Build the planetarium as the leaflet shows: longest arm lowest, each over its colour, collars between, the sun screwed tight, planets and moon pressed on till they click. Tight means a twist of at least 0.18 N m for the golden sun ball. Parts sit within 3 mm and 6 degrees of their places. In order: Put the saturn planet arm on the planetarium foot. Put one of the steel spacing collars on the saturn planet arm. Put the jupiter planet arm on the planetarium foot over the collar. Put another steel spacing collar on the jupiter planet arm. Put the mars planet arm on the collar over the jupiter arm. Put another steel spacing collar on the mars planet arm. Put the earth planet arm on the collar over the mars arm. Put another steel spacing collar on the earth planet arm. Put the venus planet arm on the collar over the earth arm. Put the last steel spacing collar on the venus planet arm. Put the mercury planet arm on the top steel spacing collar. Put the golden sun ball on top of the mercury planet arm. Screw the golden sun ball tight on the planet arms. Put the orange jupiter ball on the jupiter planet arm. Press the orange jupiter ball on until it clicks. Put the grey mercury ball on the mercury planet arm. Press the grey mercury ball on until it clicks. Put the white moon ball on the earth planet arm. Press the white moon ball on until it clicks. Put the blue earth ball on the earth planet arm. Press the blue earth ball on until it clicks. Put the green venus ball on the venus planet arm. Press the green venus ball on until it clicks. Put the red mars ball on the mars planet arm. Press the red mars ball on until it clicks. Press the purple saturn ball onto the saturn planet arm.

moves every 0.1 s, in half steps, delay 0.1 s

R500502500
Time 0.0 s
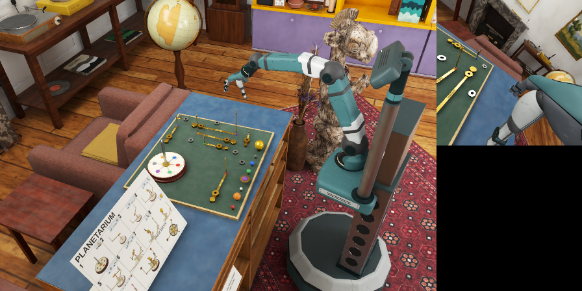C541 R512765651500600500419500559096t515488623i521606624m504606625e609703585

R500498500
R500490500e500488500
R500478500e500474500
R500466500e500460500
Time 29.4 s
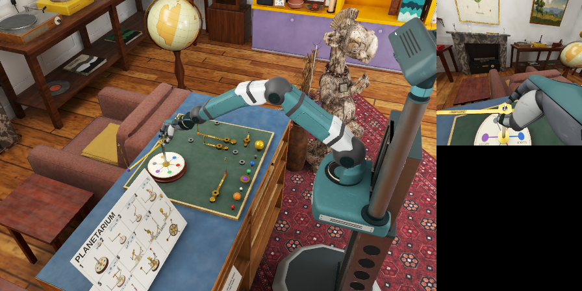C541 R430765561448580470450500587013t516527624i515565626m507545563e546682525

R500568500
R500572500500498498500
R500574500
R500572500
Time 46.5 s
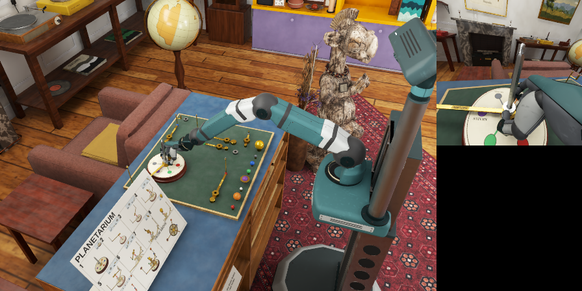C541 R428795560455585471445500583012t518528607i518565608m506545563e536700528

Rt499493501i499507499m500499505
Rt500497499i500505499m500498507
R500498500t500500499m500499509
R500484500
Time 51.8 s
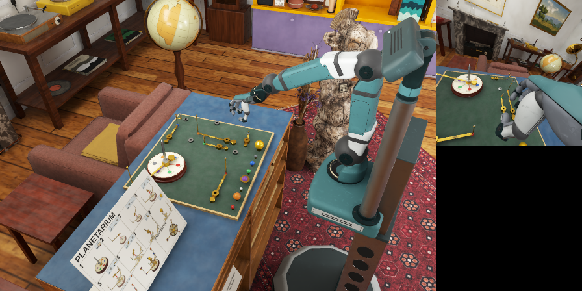C541 R514734563472594483449500586019t517523606i517571607m506543574e611648503

B497500429
B497500426
B496500421
B496500419
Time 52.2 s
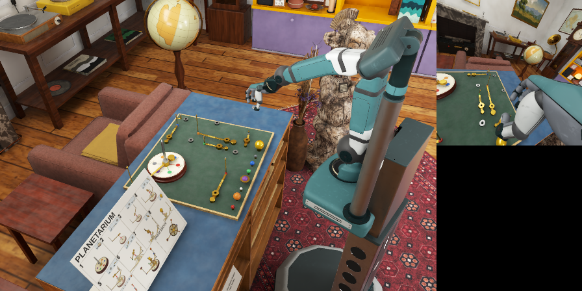C541 R531734583469594489467500594019t517523606i517571607m506543574e615648504

R502502500 B496500415
B496500414
B496500412
B496500411
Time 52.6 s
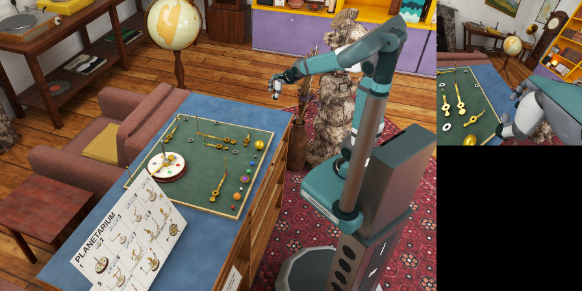C541 R554734600467594496488500599019t517523606i517571607m506543574e618648505

B496500410
B496500410
R502502500 B496500410
B496500412
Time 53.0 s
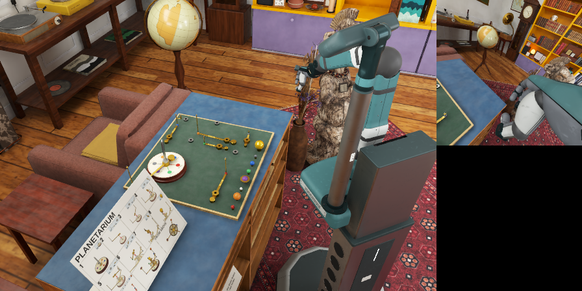C541 R588734614468594506517500599019t517523606i517571607m506543574e623648506

B496500414
B496500417
B497500419
B497500422
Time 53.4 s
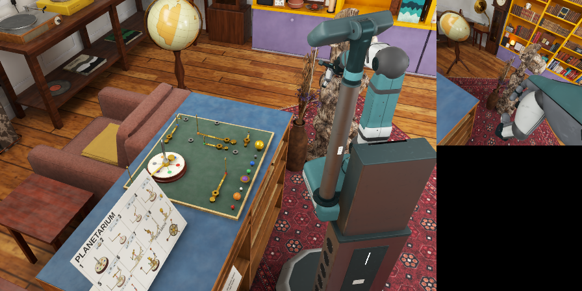C541 R620734618470594513540500592019t517523606i517571607m506543574e627648505

B497500427
R500502500 B496500432
B497500436
B497500441
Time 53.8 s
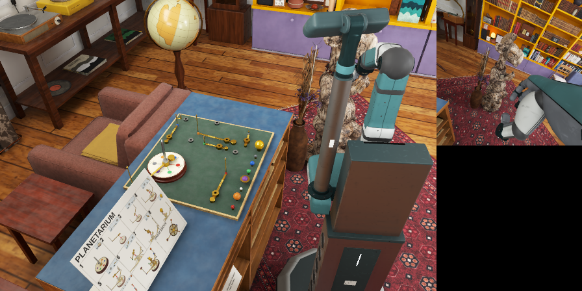C541 R647734616473594519558500581019t517523606i517571607m506543574e630648503

B498500447
B498500453
R500502500 B498500459
B498500466
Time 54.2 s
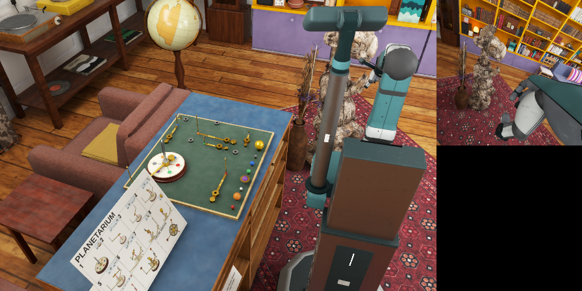C541 R664734612476594523569500573019t517523606i517571607m506543574e632648502

B498500473
R498502500 B499500480
B499500487
B500500494
